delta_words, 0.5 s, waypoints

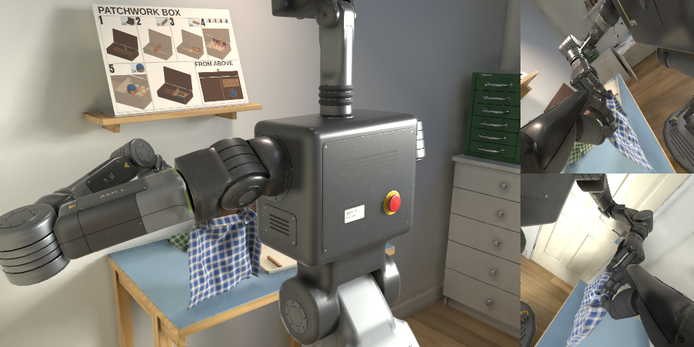R -42 373 1079, -21 96 -16, -77 -26 -59, 0, tips 16 45 121, 23 58 124, 6 55 123, -10 43 56, -22 42 51. L -137 373 1007, 20 97 16, -75 26 -60, 0, tips 16 -43 123, 24 -57 125, 6 -55 124, -10 -43 56, -22 -42 51. Base. Camera 604, 0 26 97, 100 2 0

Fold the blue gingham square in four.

R left 16 down 34 away 22 tipaway 0 open 1t501507498i499494498m500497498r500500500l501499500 L left 16 down 34 away 22 tipaway 0 open 1t500489496i498508497m500505498r499501501l501500501 B500500500
